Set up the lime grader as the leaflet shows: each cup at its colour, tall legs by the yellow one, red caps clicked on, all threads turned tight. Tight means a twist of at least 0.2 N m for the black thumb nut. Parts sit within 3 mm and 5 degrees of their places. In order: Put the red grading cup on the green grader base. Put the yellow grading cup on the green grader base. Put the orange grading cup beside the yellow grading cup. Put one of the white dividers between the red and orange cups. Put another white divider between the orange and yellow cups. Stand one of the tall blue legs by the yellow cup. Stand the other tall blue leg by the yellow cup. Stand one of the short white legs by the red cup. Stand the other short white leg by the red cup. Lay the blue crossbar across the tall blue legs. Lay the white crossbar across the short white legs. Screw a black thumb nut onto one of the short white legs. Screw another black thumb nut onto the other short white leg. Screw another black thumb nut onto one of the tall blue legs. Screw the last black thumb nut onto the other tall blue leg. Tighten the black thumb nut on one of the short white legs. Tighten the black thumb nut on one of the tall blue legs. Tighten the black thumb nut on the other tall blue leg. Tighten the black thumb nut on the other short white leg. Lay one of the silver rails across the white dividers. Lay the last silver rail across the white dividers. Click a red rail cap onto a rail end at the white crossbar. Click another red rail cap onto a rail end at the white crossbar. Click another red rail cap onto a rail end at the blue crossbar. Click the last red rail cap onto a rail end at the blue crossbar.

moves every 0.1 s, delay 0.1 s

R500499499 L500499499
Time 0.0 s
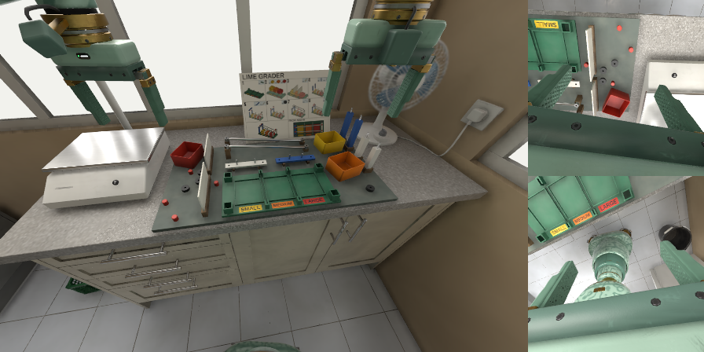C544 R546537329500600500600500495110e597497281 L435543332499600500400499504110e389510282

R500496499 L500496499e501492497
R500489498e498487496 L500489499e502480493
R500480498e497477493 L500480498e504470491
R500475498501500500500e495473493 L500475497501500500500e504466491
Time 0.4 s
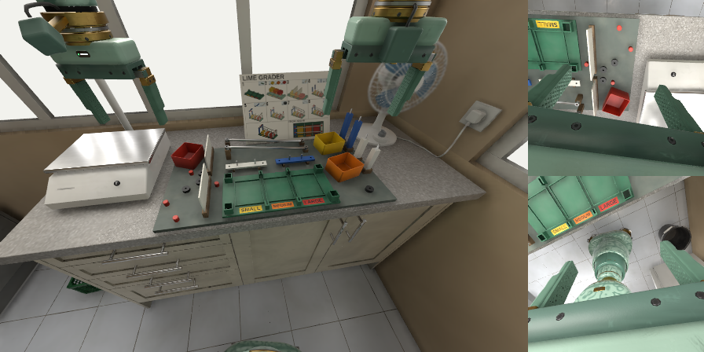C544 R546536329500600499600500495110e597498280 L435542333499600500400499504110e389508281

R500474499e495473494 L500474499e505467492
R500478500e496476495 L501478501e505471495
R500485501e497480498 L501485501e503476497
R500494501e498489499 L500493501499500500500e501485498
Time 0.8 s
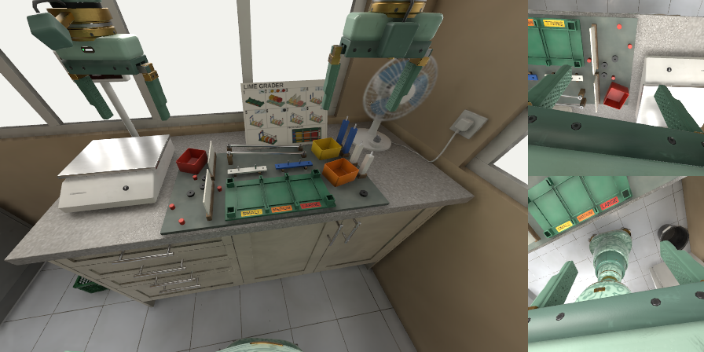C544 R546535332500600500600500495110e595496281 L435542336499600501400499504110e391504281

hold
R500500500
R500498501500500500500
hold
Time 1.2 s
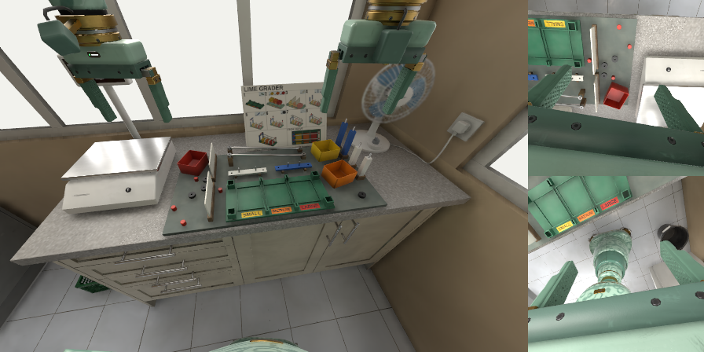C544 R546537333500600500600500495110e595495281 L435543337500600500400500504110e392502281

hold
B502499501
B505497503
R501500500 B508494506
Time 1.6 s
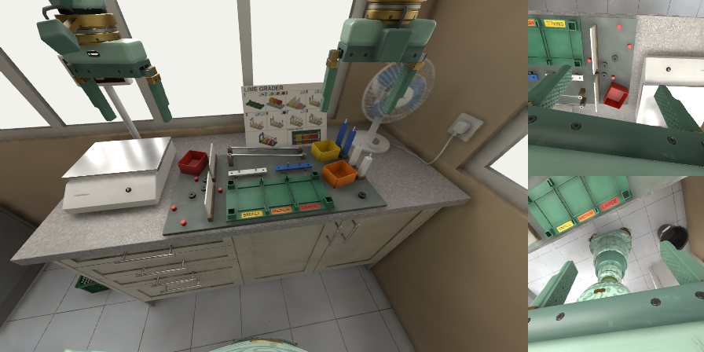C544 R546537333501600500600499495110e594495281 L435543337500600500400500504110e392502281

B512491509
B515489511
B518487513
L500500500 B521485514
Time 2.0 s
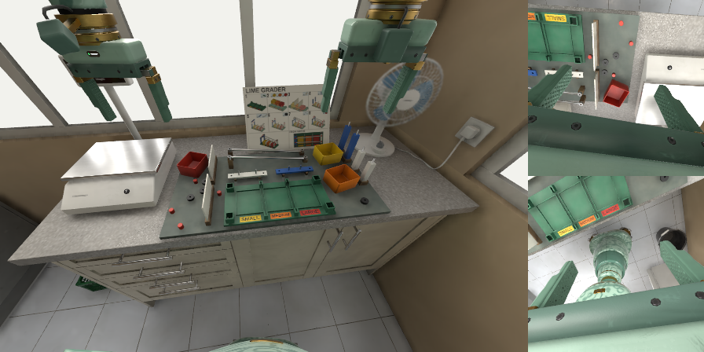C544 R546537333501600500600500495110e594495280 L435543337500600500400500504110e392502281

B524483516
B525482517
B526481518
B527481519
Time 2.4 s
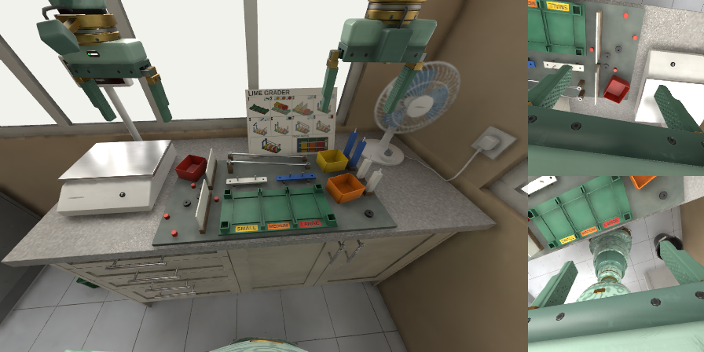C544 R546537333500600500600499495110e594495279 L435543337500600500400500504110e391502280

B527481519
B527481519
B526481518
B524482517
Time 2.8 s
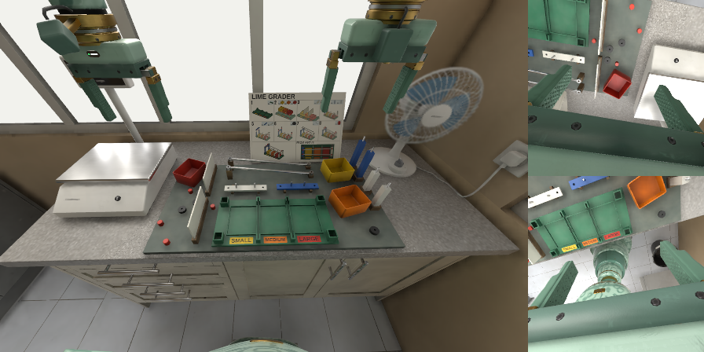C544 R546537333501600500600499495110e594495279 L435543337500600500400500504110e391502281

B522484515
B520486513
B517488512
B513491510
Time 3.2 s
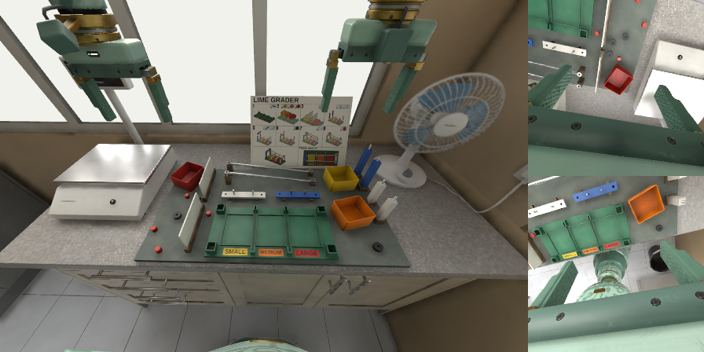C544 R546537333500600500600500495110e594495280 L435543337500600500400500504110e391502281

B510493507
B506495504
hold
hold
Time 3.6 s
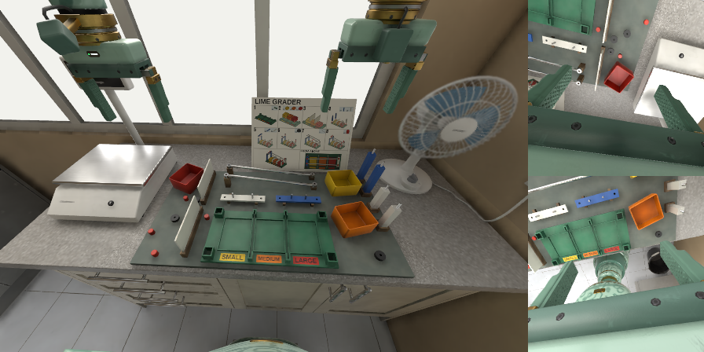C544 R546537333500600500600500495110e594495281 L435543337500600500400500504110e392502281

hold
hold
hold
hold
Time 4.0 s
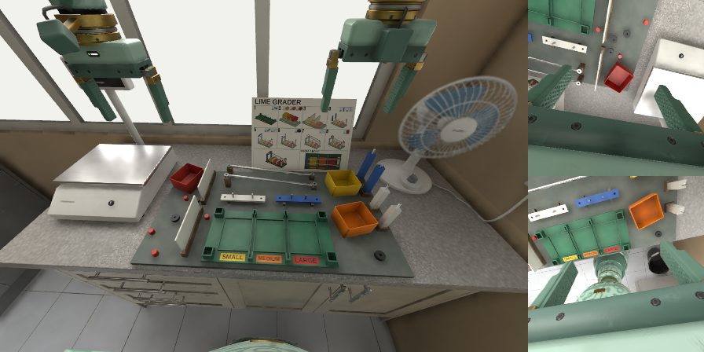C544 R546537333501600500600499495110e595495281 L435543337500600500400500504110e392502281

hold
hold
R507506502500504500500 L500509504500502500460
R516514505500510500500 L500520511500504500460
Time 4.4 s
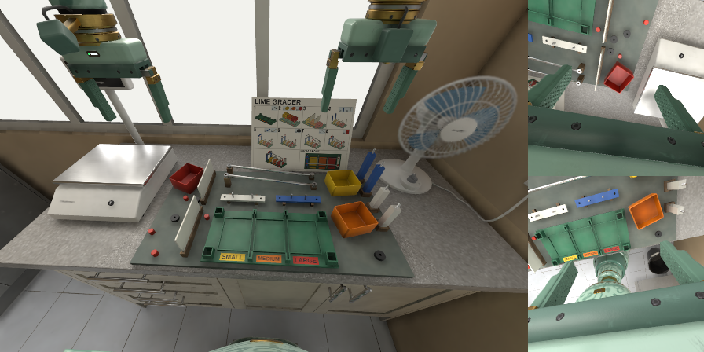C544 R546537333501600500600499494110e595495281 L435543337500600500400500504110e392502281

R528524510500518500500 L501535520500506500460
R538532514500524500500 L501546526500509500460
R544538515500528500500 L501554529501511500461
R546540516500529500500 L501557531501511499500
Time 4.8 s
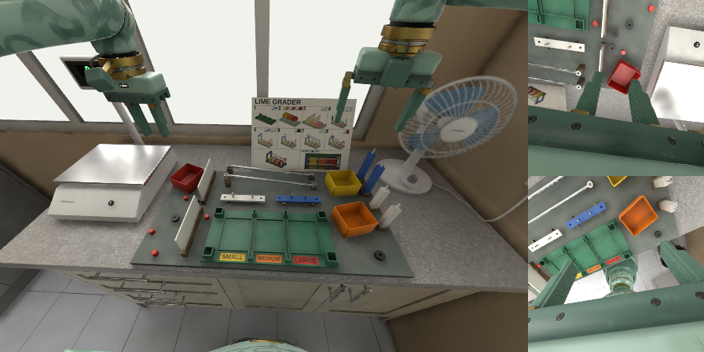C544 R559549337501600500594499466110e602501281 L435560346499600499401499515026e393510287

R544539515500528500500 L501558532501511499500
R540535514500526500500 L500559532501511500500
R529526510501519500500 L500560532501511500500
R518515506501511500500 L501560530501511499500
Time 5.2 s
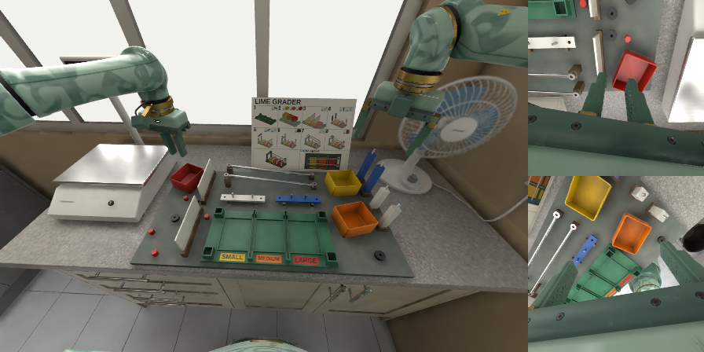C544 R577565343500600499573499432110e610511280 L435585360499600499405500531026e398526297

R508506502500505500500 L500558524502508499500
L500555516502506500500
L500542509
L501526504
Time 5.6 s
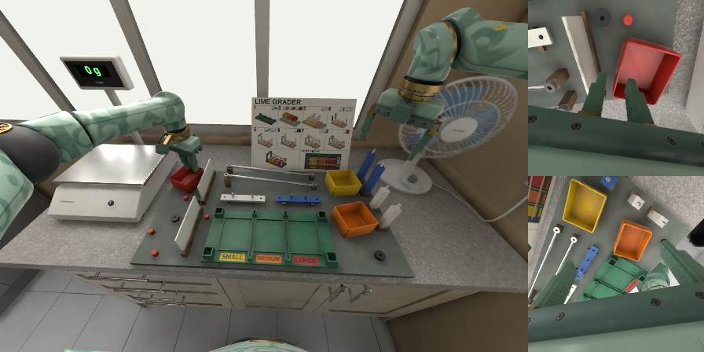C544 R581567345500600499568499427110e612514280 L435608368500600499409500541026e406541303

L500511501
L500504499
hold
hold
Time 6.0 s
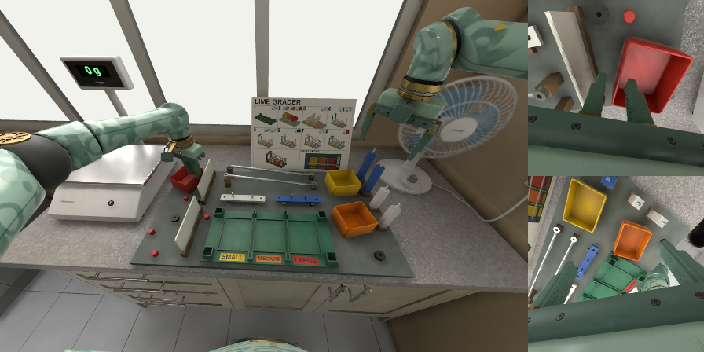C544 R581567345500600499569499427110e612514280 L435613369500600500409500542026e408545304

hold
hold
hold
R500499499 L500498499
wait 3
L497503500
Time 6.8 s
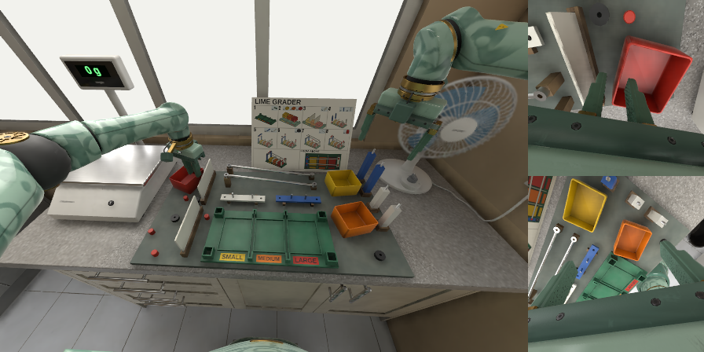C544 R581567345500600499569499427110e612514280 L435613369499600500409500542026e408545303

L495508501
L496514500
L499518500
L500517500e505506502
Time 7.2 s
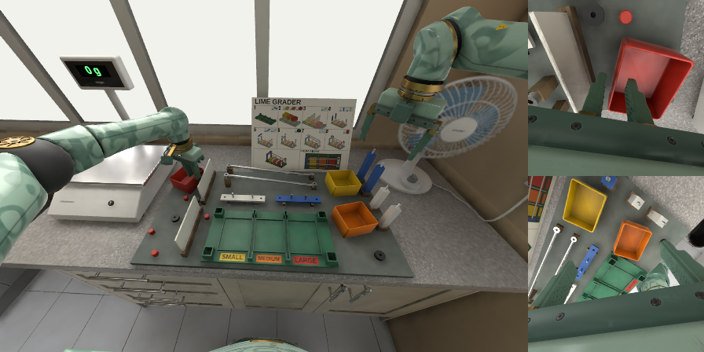C544 R581567345500600499569499427110e612514280 L434617369499600500409500542026e408547303

L500512500
L500506499500500501500
hold
hold
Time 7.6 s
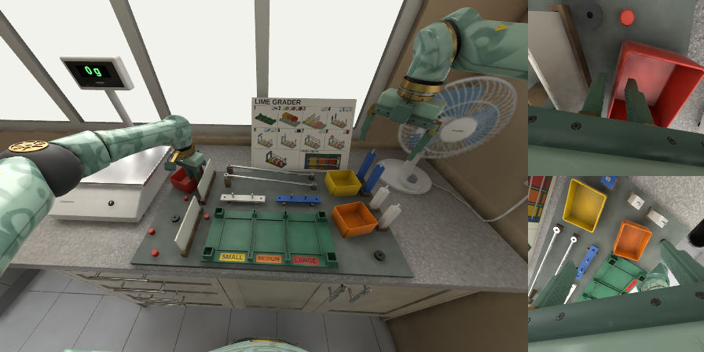C544 R581567345500600499569499427110e612514280 L434622369499600500409499542026e410549304

hold
L500499500500500500474
hold
hold
hold
